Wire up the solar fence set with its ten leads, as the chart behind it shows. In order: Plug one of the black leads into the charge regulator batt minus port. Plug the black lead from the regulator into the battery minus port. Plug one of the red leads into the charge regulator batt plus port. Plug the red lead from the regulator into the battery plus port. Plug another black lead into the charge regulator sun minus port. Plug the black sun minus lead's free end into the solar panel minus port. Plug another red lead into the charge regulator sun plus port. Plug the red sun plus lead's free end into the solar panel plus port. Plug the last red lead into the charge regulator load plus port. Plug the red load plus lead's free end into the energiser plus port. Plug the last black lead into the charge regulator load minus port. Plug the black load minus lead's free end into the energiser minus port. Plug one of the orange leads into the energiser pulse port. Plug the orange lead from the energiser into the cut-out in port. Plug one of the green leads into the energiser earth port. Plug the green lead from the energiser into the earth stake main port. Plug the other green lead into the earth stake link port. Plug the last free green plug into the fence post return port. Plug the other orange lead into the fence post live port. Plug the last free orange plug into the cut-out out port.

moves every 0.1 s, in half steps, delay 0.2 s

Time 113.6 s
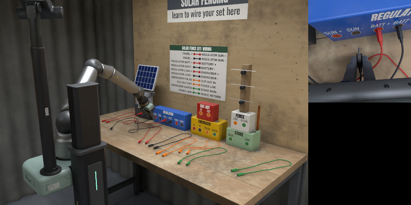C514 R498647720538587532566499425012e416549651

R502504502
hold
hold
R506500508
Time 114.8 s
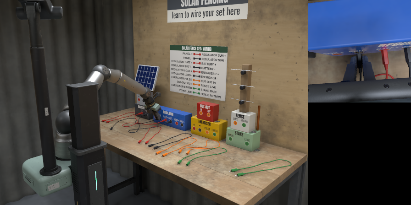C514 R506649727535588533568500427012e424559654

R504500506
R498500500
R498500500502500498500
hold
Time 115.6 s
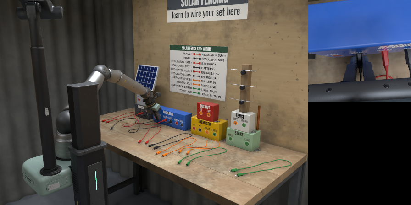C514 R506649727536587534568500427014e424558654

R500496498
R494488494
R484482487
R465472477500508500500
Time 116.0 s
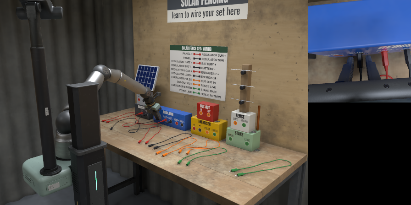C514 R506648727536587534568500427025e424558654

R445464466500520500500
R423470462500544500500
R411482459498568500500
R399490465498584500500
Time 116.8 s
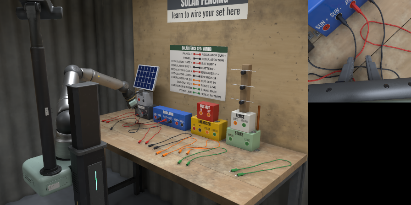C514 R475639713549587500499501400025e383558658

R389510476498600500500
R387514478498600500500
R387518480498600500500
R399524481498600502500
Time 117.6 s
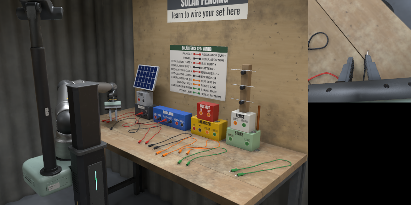C514 R428646704501587450400500497025e370581665

hold
R498502500500502502500
hold
hold
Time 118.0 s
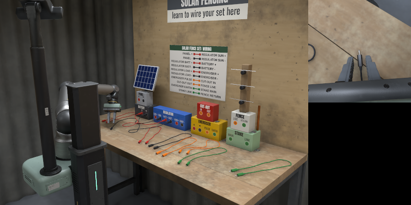C514 R426649703494587450401500511025e371583665

R500520500500498500500
R502544498
R502546498500498500500
R500528498
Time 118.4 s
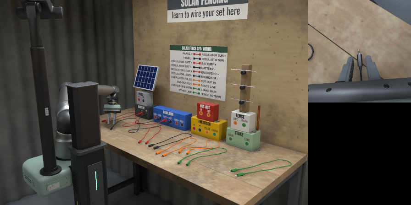C514 R427653703495586450401500510025e371585666

R500514500
hold
hold
hold
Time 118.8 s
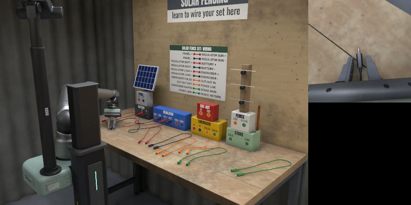C514 R427657703495586450400500510025e371587666

R500500500500500500475
hold
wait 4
R500490500
R502476502500498500500
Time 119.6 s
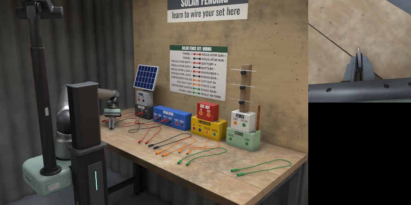C514 R427657703495587450400500510012e371587666

R508456508500484500500
R515442519500466500500e496482494
R527432531500440500500e492480492
R537432543500416500500e488474490
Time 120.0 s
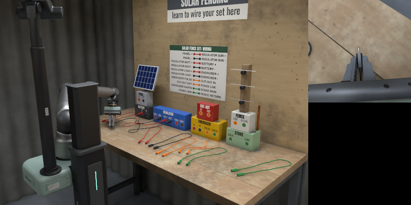C514 R427652704497587450400500504012e371584666

R542434551500406500500e486470488
R546440558500406500500
R552448562502404500500
R552452562502404500500
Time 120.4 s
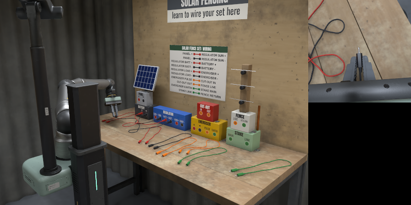C514 R435637713525587457414499449012e370579664

R552456564500404500500
R556462566500404500500
R560468568502404500500e531448483
R560474568502406500500e550448486
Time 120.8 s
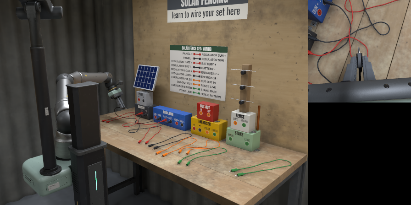C514 R446626727547587484470499405012e370569660

R562486570502408500500e576450488
R564496568502412502500e596462495
R558506560502436502500e594490505
R550516550502462500500
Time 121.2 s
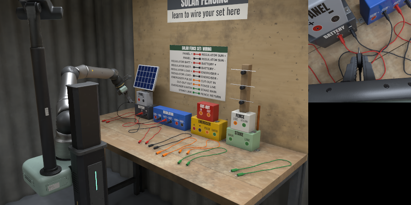C514 R459621742546587519540499408012e381558657

R533518535500482500500
R521516519
hold
hold
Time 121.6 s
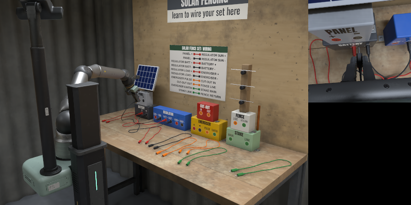C514 R470623753536587533569499427012e398559660

R500500500
hold
hold
R502500500
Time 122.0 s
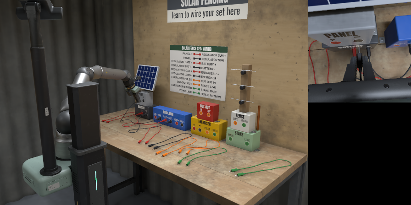C514 R471624754536587533569499427012e399561661

R506500506
R512500510
R516500515
R517500517
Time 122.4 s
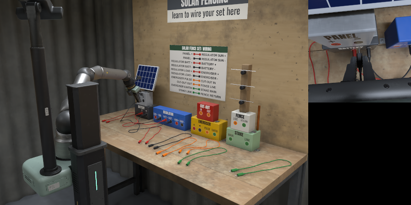C514 R473624755536587533568499427012e401563661

R521500521
R525500523
R521502519
hold
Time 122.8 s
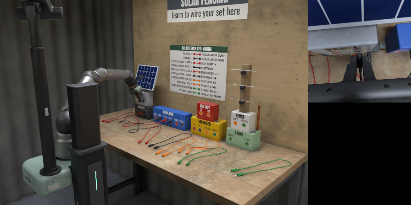C514 R476624758536588532568499427012e406567663

hold
hold
R506500506
R500500500
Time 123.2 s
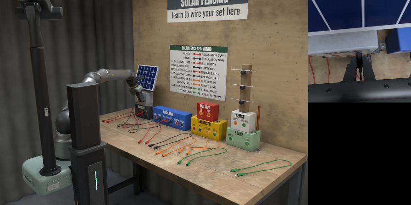C514 R476624759535588532568499427012e409569663

R498500498
R498500498502500500500
hold
R500500498500500500500
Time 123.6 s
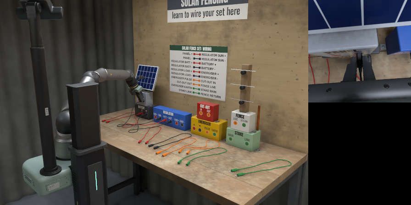C514 R476624759536587534569500427012e407567663

hold
R498500498500500500513
R500500500
hold
R500498500
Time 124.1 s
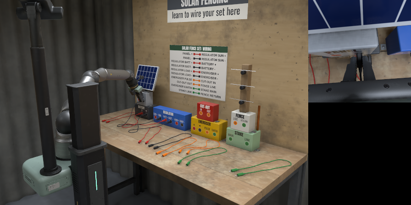C514 R476624759536587534569500427024e407567663

R498494498
R496490496
R490488492
R475478483498492500500
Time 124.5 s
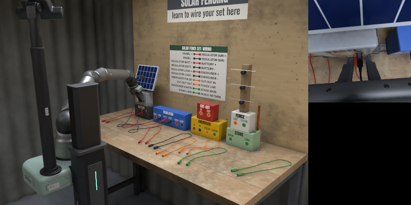C514 R476623759536587534569500427025e407567663

R459470475498478502500
R443480470496452504500
R429494470494426504500
R423508476492408504500
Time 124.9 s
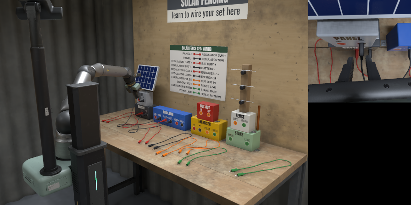C514 R469618754530588537577500437025e402558659

R421516481490400502500e539466469
R420524485490400502500
R420528489490400500500
R424532492490398498500
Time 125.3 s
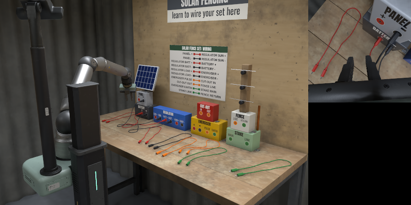C514 R452621749500591542600499502025e407545649

R424538494492398496500
R424538496494400496500
R426538498494400494500
R428542500494400492500
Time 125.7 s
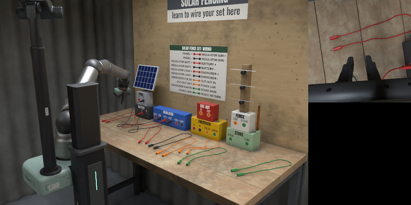C514 R435628747475593526570499571025e414549651

R428544500496400490500
R430546500500400490500
R432548502502400492500
R442548502502400492500
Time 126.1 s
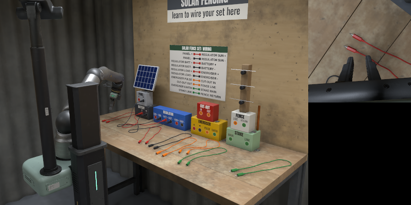C514 R419637747472596500501500600025e414563660

R454546503504406492500
R472534501504428494500
R488524502504452496500
R498512500502476498500
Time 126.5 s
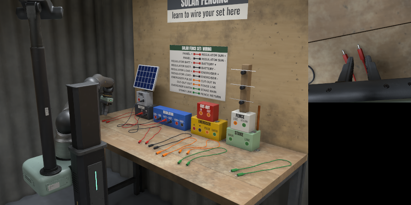C514 R407647747483597485434500575025e407577667

hold
R500500500
hold
R500504500
R500526500
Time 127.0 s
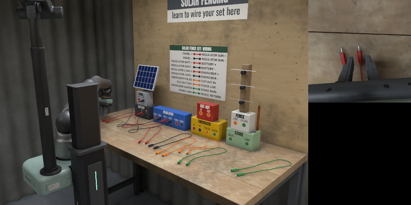C514 R406649747487598484423500564025e405580668

R498546500e492518506
R498542500
R500524498
R502512500
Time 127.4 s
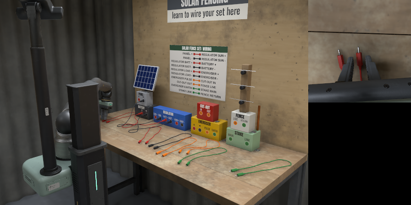C514 R406656747487598484423500564025e404582668

hold
R500500500
hold
R500500500500500500475
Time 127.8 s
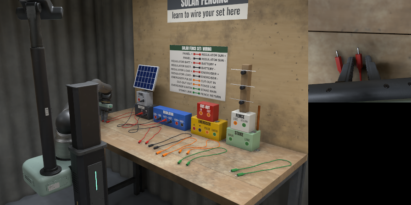C514 R406658747487598484423500564025e404583668

hold
hold
hold
hold
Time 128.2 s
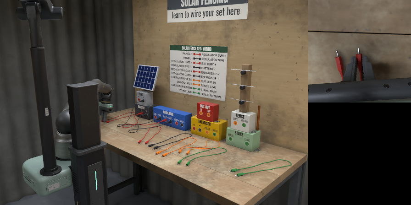C514 R406658747487598484423500564012e404583668

hold
R500490500
R504478498500502500500
R516462495500516500500
R532450491500536500500
R553450484500562500500
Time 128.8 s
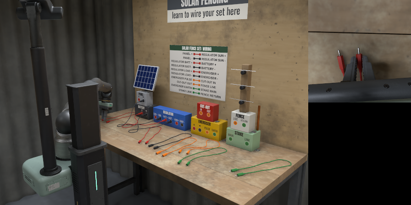C514 R407655747486598484425500566012e404581668

R569460476498584502500
R581470473498596502500
R583478471500598500500
R583484469500598500500
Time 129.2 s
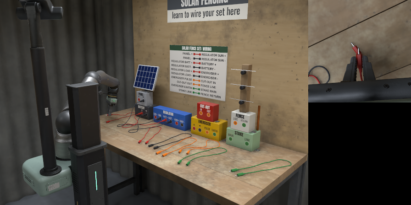C514 R422645742479598495477500597012e411564661

R583490469500598500500e507450468
R585494471500598500500e501460474
R583494471500598500500e499466478
R585498471498598500500
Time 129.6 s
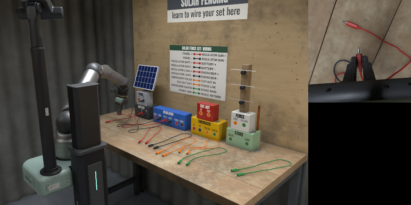C514 R440642736481598511551500586012e414552653

R585500471498598500500
R585502473500596500500
R587504477500598498500
R589508481500598498500
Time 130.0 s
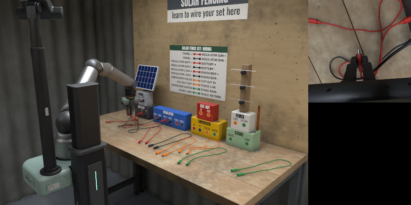C514 R457642730491598520593501537012e414549651

R589512485500598500500
R588514493500596500500
R584520503500588498500
R574524512500564498500e519568535
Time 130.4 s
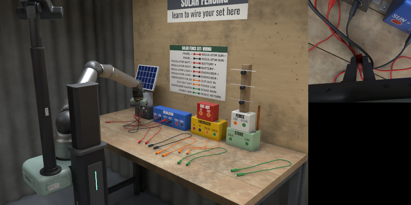C514 R479644726509598520589500455012e414555655

R559526520500540500500e529566525
R539522519502520500500e530548515
R522514515
hold
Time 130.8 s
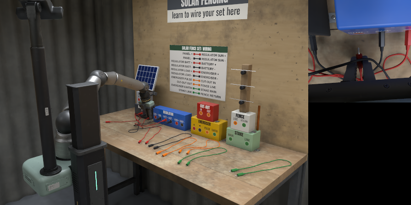C514 R491649729516598515569500428012e418566660

R502502502
hold
hold
hold
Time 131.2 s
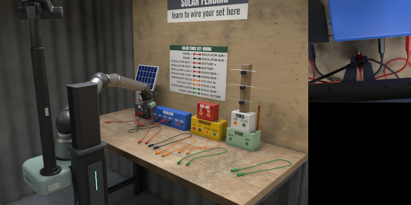C514 R493650731516597516569500427012e420570661

hold
hold
hold
R508500508
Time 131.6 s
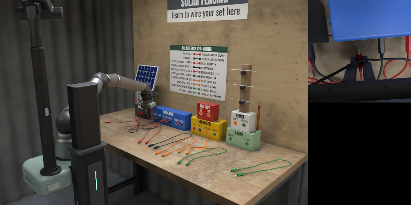C514 R493650731516597516569500427012e420570661

R515502517
R519502517
R517500517
R523500521
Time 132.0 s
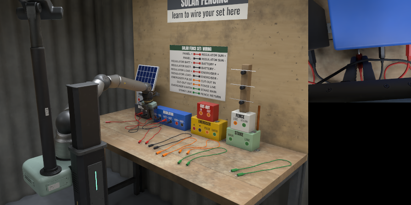C514 R496650733516597516569500427012e424573662

R529504527
R521502519
R516502515
hold
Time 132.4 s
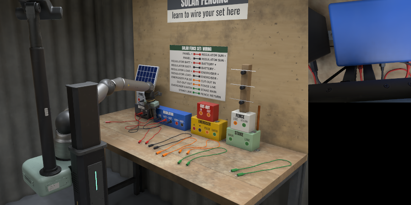C514 R499650736515598514569500427012e430579661

hold
R506502506
R500502500
R500502498
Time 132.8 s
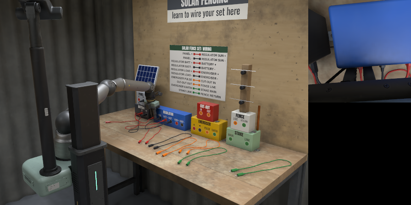C514 R499650736515598514569500427012e430579661

R500502498
hold
hold
hold
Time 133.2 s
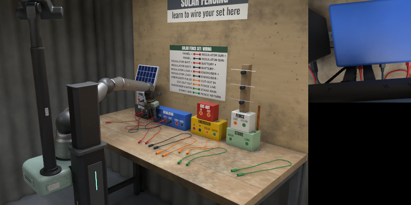C514 R499650736516597516569501427012e428578661

R500502500500500500513
R502502500
R502500500
R498494500
R492488496
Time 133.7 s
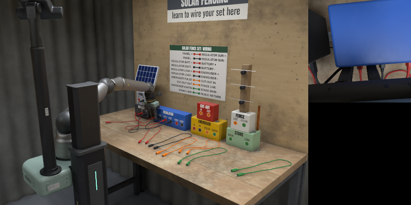C514 R499650736516598516569501427025e429578661

R482482489500498498500
R461470479500492498500
R439462472502480498500
R413466477504452496500
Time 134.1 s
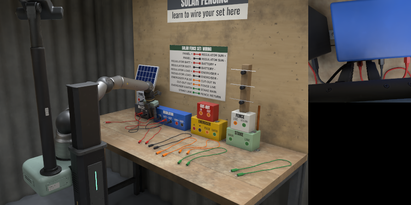C514 R497648735516597516569500428025e426574661

R394476485508424494500e443402458
R386486494510410496500
R384494500510404496500
R384500508512400498500
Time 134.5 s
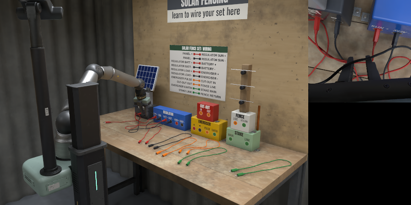C514 R479641730512596525590500456025e412554655

R382502512512398502500
R385504514512398506500
R385508518512400508500e526514505
R387512522510400510500
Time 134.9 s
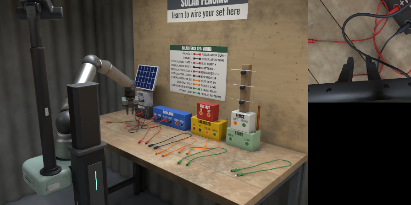C514 R453640731489593535595500530025e414542646

R387518524508400512500
R401522523508400512500
R419524517506406512500
R448526512502428510500
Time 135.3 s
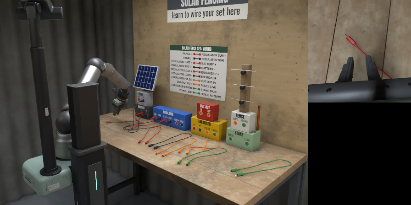C514 R427643736460589521548501588025e419549650

R476524505500452508500
R490514502500476504500
hold
hold
